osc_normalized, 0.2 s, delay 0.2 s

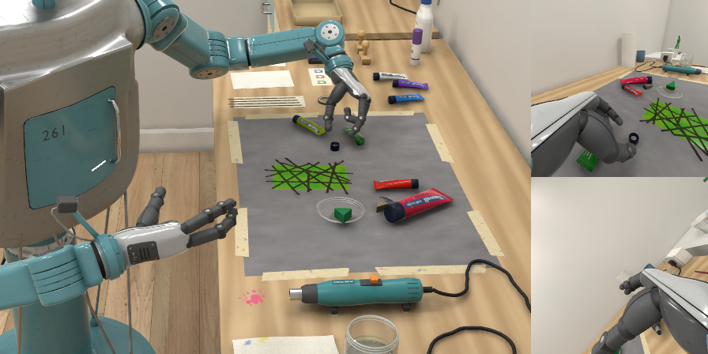R 542 -72 231, -26 96 11, 96 26 5, 96, tips 15 -12 123, 21 106 124, 4 106 125. L 340 565 40, 11 -63 -77, -99 -17 0, 25, tips 15 -19 124, 16 -74 125, 6 -44 74. Camera 1338 -826 904, -57 65 -50, 75 66 0

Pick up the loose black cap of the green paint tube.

[0.000, 0.000, 0.000, 0.000, 0.000, 0.000, -1.00, 0.000, 0.000, 0.000, 0.000, 0.000, 0.000, 0.000, 0.000, 0.000, 0.009, -0.062, -0.074, 0.000, 0.000, 0.000, 0.48, 0.000, 0.000, 0.000, 0.000, 0.000, 0.000, 0.000, 0.000, 0.000]
